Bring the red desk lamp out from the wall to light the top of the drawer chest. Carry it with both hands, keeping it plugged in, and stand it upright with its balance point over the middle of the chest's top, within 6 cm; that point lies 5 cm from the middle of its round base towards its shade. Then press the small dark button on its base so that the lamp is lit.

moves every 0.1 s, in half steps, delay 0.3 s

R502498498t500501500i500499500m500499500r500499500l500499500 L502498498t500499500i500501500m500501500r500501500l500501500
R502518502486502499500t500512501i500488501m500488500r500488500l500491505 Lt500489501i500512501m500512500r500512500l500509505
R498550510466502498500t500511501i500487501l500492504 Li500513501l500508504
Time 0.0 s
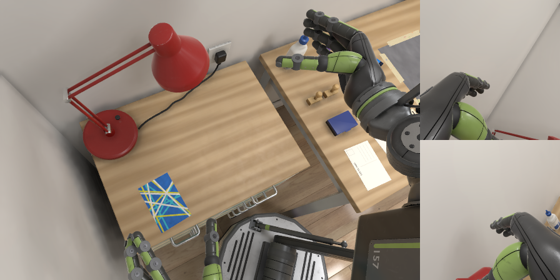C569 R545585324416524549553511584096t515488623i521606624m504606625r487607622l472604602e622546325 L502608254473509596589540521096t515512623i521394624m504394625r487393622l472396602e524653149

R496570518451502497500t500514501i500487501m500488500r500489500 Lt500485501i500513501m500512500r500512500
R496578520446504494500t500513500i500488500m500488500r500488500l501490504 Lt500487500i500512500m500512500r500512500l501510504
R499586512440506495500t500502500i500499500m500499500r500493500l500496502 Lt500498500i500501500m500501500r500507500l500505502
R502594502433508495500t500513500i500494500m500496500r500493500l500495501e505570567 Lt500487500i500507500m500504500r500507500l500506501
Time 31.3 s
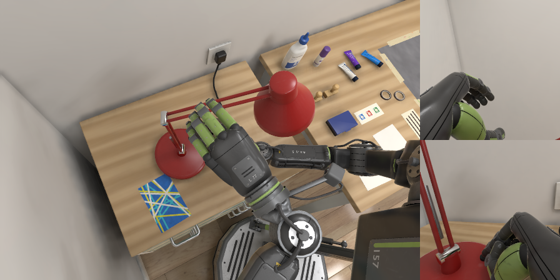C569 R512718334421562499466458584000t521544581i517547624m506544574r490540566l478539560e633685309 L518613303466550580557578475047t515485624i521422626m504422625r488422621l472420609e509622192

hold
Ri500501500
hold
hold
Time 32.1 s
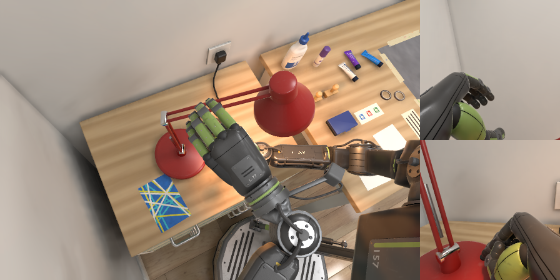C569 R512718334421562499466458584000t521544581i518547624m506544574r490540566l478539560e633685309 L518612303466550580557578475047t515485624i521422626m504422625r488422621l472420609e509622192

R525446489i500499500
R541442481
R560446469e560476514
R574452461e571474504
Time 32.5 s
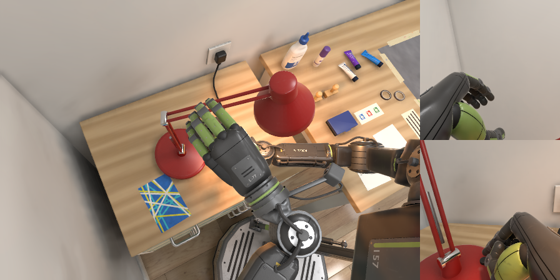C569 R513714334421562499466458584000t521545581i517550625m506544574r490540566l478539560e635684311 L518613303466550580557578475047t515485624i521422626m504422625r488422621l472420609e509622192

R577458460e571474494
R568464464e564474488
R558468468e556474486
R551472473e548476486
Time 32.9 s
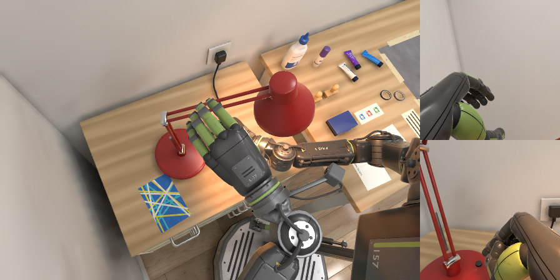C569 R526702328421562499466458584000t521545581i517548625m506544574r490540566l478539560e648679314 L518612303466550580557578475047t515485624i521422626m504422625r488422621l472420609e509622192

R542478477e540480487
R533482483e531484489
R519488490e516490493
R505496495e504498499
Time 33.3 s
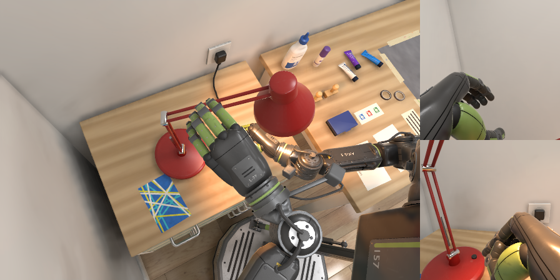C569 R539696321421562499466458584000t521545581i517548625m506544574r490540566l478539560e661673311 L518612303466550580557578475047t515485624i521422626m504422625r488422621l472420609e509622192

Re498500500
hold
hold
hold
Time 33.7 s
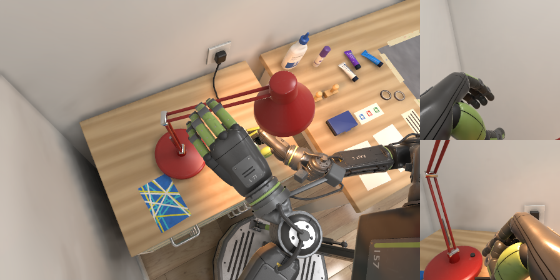C569 R544693319421562499466458584000t521545581i517548625m506544574r490540566l478539560e665671310 L518612303466550580557578475047t515485624i521422626m504422625r488422621l472420609e509622192

hold
R501498496
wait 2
R500498498
hold
Rt500500502i500503501m500500501
Rt499498517i499517504m499500511r500499505l500500501
Rt497481538i500532505m498509532r499502527l501497514
Rt495458540i502549499m498538546r497529551l499510539
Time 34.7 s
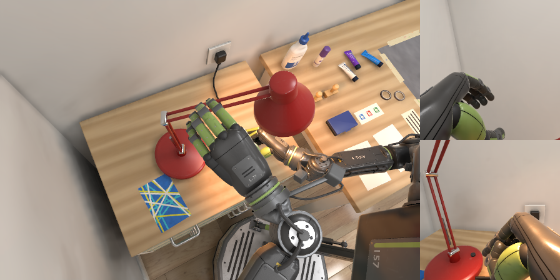C569 R544694318421562499466458584000t521545581i517548625m506544574r490540566l478539560e665671309 L518612303466550580557578475047t515485624i521422626m504422625r488422621l472420609e509622192

Rt495447525i504538497m498560538r495557549l495543547
Rt497462507i504527495m500552518r497557528l493565528
Rt499481498i503514496m500526502r500539506l496554504
Rt500493498m500510499r501518498l500523495
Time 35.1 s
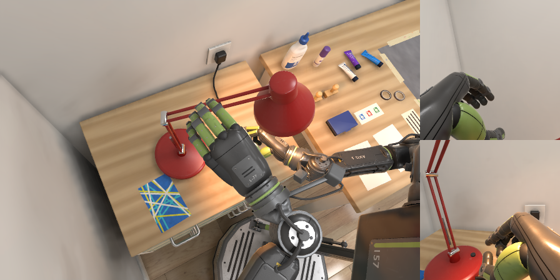C569 R544694318421562499466458584022t518529617i517578629m504553607r489542595l478536577e665671309 L518612303466550580557578475047t515485624i521422626m504422625r488422621l472420609e509622192

Rr501509498l500509495
hold
hold
hold
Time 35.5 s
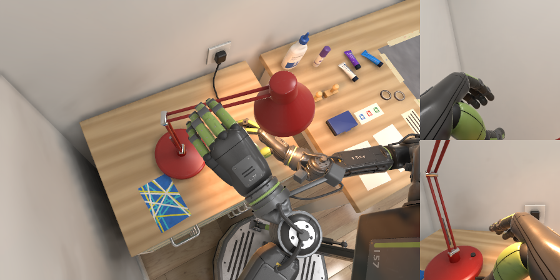C569 R544694318421562499466458584096t515490623i521601626m504603625r487602623l473599605e665671310 L518612303466550580557578475047t515485624i521422626m504422625r488422621l472420609e509622192

hold
hold
hold
hold
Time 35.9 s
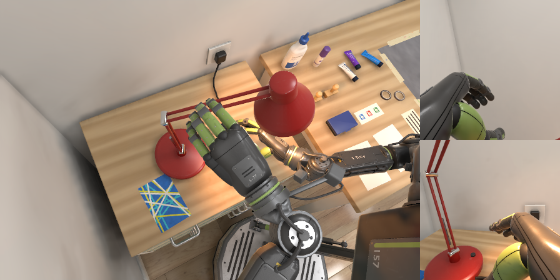C569 R544694318421562499466458584096t515488623i521601626m504606625r487606621l473601604e665671309 L518612303466550580557578475047t515485624i521422626m504422625r488422621l472420609e509622192

hold
hold
hold
hold
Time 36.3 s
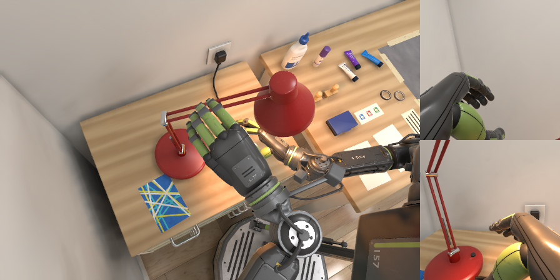C569 R544694318421562499466458584096t515488623i521601626m504606625r487606621l473601604e665671309 L518612303466550580557578475047t515485624i521422626m504422625r488422621l472420609e509622192

hold
hold
hold
hold
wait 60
done
